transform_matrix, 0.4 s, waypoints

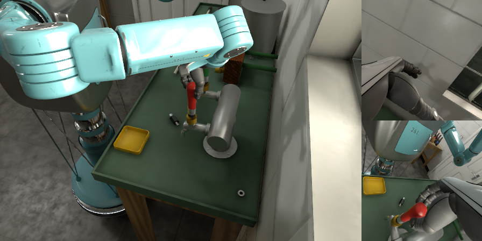R 459 -263 297, 0 -1 -100, -41 91 -1, 32, tips 16 23 124, 24 70 125, 6 70 126. L 486 -3 551, 36 -86 -35, -92 -38 -1, 96, tips 15 12 123, 21 -106 124, 4 -106 125. Base. Camera 453 -746 704, -4 68 -74, 100 4 -2
right matrix: -0.910 -0.414 -0.001 0.459 -0.414 0.910 -0.007 -0.263 0.004 -0.006 -1.000 0.297; gripper: 0.032; thumb: 0.016 0.023 0.124; index: 0.024 0.070 0.125; middle: 0.006 0.070 0.126
left matrix: 0.123 -0.925 0.360 0.486 -0.329 -0.381 -0.864 -0.003 0.936 -0.013 -0.351 0.551; gripper: 0.096; thumb: 0.015 0.012 0.123; index: 0.021 -0.106 0.124; middle: 0.004 -0.106 0.125
base: 0.000 0.000 0.000

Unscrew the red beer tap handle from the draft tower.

right matrix: -0.896 0.444 -0.001 0.458 0.444 0.896 -0.001 -0.263 0.001 -0.002 -1.000 0.297; gripper: 0.033; thumb: 0.016 0.022 0.124
left matrix: 0.123 -0.924 0.361 0.486 -0.329 -0.381 -0.864 -0.003 0.936 -0.013 -0.351 0.551
